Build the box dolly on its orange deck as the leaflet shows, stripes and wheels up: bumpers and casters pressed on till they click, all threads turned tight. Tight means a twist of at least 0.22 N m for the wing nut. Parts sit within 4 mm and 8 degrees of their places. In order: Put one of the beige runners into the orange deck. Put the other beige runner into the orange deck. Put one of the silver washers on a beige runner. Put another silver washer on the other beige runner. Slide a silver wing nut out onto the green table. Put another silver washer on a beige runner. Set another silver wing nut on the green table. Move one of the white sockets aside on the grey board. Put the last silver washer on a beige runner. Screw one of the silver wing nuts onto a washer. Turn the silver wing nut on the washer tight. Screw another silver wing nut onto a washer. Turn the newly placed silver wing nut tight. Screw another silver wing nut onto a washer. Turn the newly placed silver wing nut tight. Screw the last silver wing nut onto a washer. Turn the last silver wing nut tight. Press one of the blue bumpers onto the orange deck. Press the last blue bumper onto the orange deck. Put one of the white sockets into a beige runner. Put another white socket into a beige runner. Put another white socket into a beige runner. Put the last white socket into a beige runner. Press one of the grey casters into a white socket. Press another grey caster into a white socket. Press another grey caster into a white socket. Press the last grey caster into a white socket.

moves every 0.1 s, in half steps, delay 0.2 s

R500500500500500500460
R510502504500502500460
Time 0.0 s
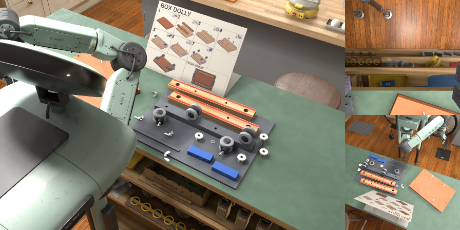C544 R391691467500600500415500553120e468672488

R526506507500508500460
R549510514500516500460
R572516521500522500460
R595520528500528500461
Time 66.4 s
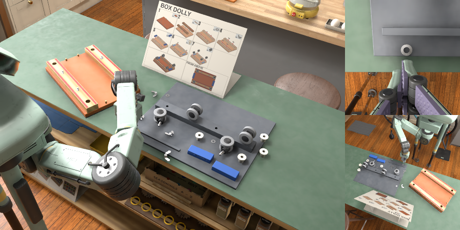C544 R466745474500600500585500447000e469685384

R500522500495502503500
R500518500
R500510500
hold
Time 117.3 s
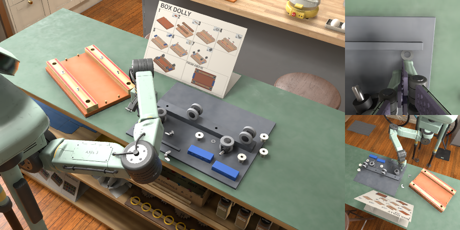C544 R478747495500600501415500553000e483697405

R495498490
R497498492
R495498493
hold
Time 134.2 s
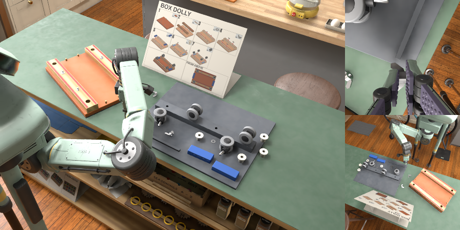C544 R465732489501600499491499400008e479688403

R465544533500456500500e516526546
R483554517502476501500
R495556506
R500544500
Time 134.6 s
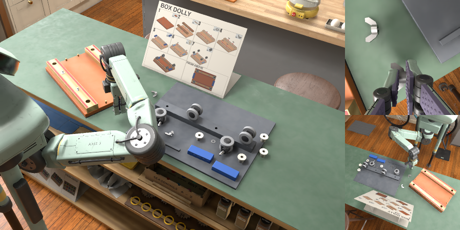C544 R453738501500600499542499409009e485694419

R500528500500500500514
R498514499
hold
hold
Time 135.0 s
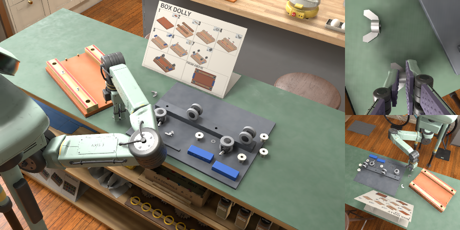C544 R452748502500600500546500411009e486699419

hold
hold
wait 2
R503484500
R510466498500500500520
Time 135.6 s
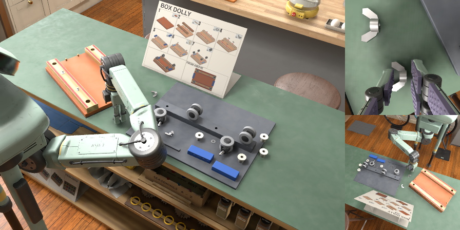C544 R452749502500600500546500411023e486699419

R530446490e487462475
R558438482e480450456
R590448473
R614466464
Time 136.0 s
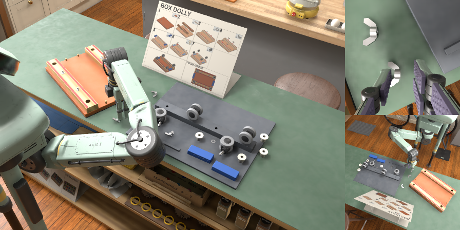C544 R457740500500600500546500411033e485695417

R622486461e481486446
R627494462e481484454
R626498459
R629502459
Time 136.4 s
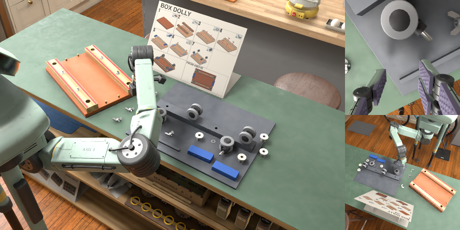C544 R481733492499600500546500411043e481691405

R627504462
R622504464
R618508463e497486503
R607510466e498482509
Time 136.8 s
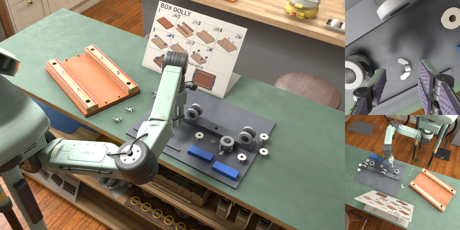C544 R508733484498600500546501411043e480692401

R574512477
R545516489
R520512496
hold
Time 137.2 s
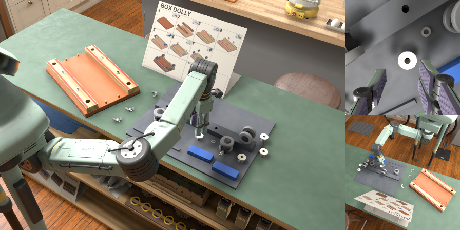C544 R528735477498600500546501411043e480691403

R500502500500500497500
hold
hold
hold
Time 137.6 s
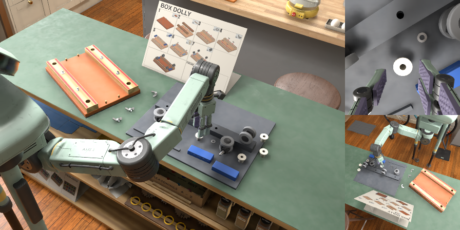C544 R529736477500600500546500411043e481692403

R502514501
R502528501
R502534501
R502532501
R500520500
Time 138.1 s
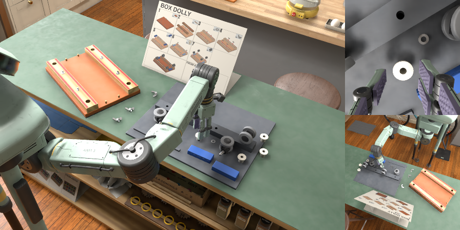C544 R529740477500600500546500411043e481693403

hold
hold
R500500500500500500471
hold
hold
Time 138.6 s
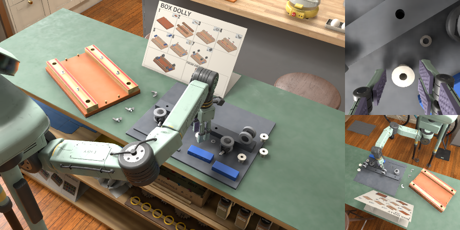C544 R529744477500600500546500411043e481695402

hold
hold
hold
hold
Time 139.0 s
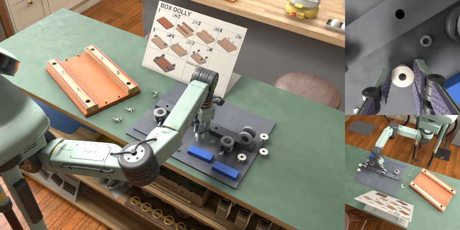C544 R529744477500600500546500411028e481695402

hold
hold
hold
R500486500
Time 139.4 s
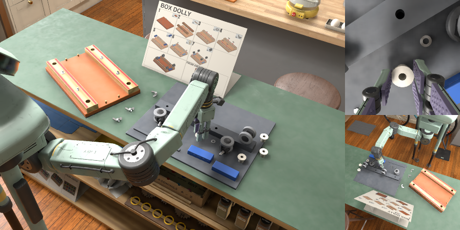C544 R529744477500600500546500411027e481695402

R500468500
R498438506500494500500
R497416516500486500500
R490406536500470500500
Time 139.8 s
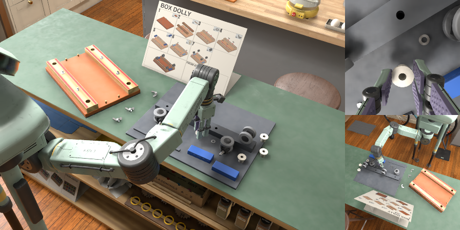C544 R529739477500600500546500411027e481694402

R481408558500450500500
R474424581500430500500
R469450596498416499500
R467474607498406499500
